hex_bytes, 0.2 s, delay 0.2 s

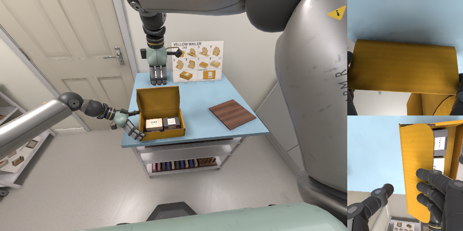R -66 280 493, -3 99 17, 13 17 -98, 36, tips 0 -27 145, 23 26 147, 0 26 147, -23 26 147. L -169 500 400, 78 62 12, -14 0 99, 126, tips 0 88 137, 23 -83 141, 0 -88 138, -23 -84 140. Base. Head -6 47. Camera 549, 0 73 68, 100 0 0

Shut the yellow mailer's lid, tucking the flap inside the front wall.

7FB8BC8677B180B7FFB6A800800800800800800800800800800800800800800800800800800000800800800800800800800800800800800800800800800800800
